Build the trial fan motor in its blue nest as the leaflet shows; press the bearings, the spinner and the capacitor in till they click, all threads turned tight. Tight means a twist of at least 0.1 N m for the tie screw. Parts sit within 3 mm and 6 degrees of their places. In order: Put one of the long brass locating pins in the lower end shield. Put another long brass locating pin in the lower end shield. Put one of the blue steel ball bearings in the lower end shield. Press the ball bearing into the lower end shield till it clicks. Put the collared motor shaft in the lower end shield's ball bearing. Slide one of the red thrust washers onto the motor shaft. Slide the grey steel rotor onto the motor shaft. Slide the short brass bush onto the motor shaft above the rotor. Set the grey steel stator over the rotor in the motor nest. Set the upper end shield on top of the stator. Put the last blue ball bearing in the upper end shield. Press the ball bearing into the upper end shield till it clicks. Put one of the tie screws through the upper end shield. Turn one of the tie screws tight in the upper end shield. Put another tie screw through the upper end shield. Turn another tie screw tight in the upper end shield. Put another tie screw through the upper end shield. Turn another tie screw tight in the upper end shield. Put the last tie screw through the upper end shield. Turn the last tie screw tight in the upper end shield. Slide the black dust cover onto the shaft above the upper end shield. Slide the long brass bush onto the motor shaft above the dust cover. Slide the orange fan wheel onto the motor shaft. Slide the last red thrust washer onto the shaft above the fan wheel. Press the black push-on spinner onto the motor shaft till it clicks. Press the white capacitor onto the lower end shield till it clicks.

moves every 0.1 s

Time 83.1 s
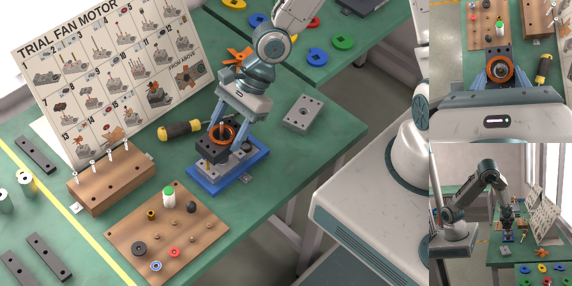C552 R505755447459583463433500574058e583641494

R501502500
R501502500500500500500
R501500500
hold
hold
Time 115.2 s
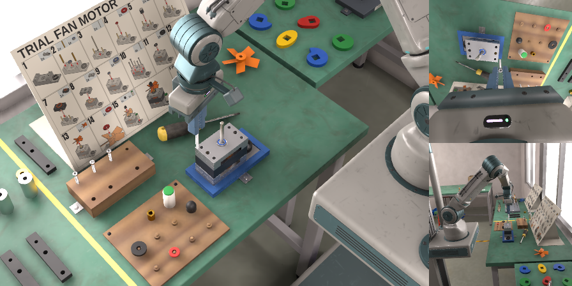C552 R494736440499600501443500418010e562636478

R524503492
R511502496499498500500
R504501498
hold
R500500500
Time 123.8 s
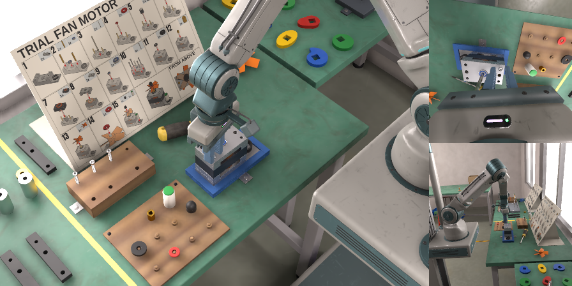C552 R500754437500600500449500414010e556642480

R500500500500535500500
R500500500500555500500
R500500500500558500500e499485479
R500500500500558500500
R500500500500558500500
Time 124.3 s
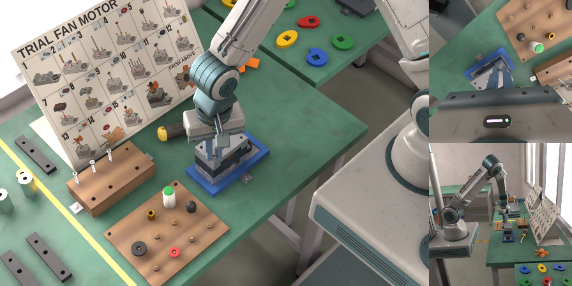C552 R500754437500600500401500486009e555635470

R500501499500558500500
R500501499500558500500
R500501499499558500500
R500501500499558500500
R500501500500558500500e498493480
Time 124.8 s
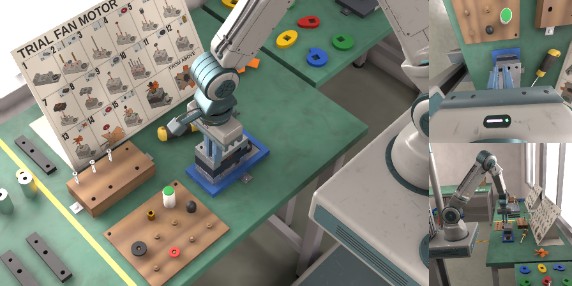C552 R501754437499600500442500582009e554628457

R500501500500558500500
R499501500500557500500
R499501500500557500500
R499501500500558500500
R500501500499558500500
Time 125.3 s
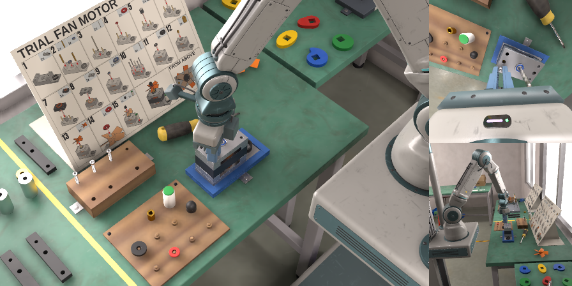C552 R501754437500600501546500589009e553625446

R500501500499558500500
R500501500500558500500
R500501500500558500500
R500501500500557500500
R500501500500557500500e497500484
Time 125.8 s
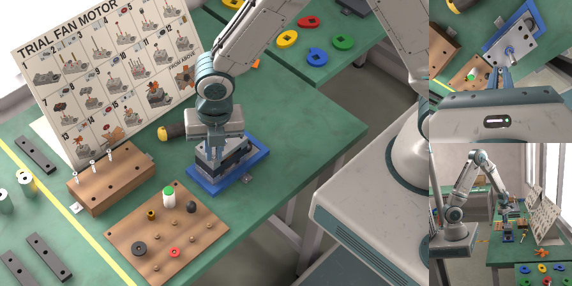C552 R500754437499600500600501500009e552624435

R500502500500558500500
R501502500500558500500
R501502500500558500500
R501502500500558499500
R501502500499553499500
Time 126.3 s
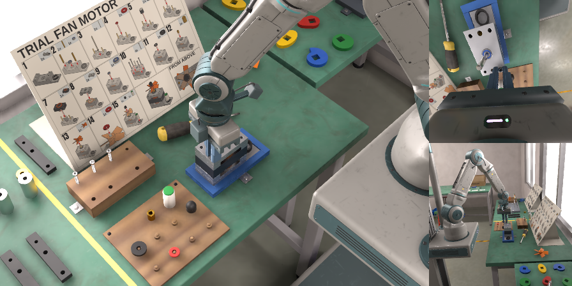C552 R500754437499600500545501411009e551624425

R501502500500533500500
R501502500500512500500
hold
hold
R500500500500500500500
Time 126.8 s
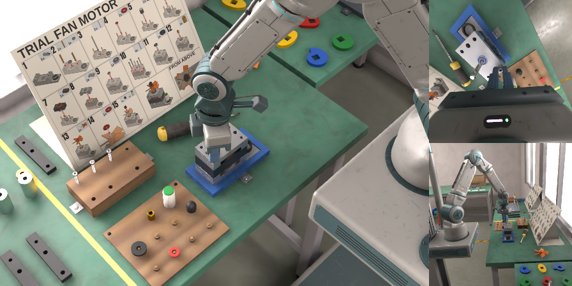C552 R500754437499600500516500401009e550624422

hold
hold
hold
R501501500500475499510
R501501500500452499500
R501501500500444500500
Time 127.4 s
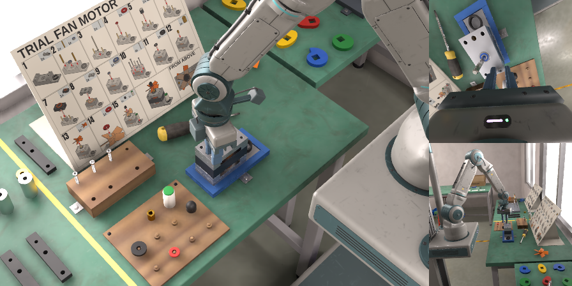C552 R500754437500600500549500413019e550624425

R500500500500444501500
R500500500500444501500
R500500500500444500500
R500500500500445500500
R500500500500445500500
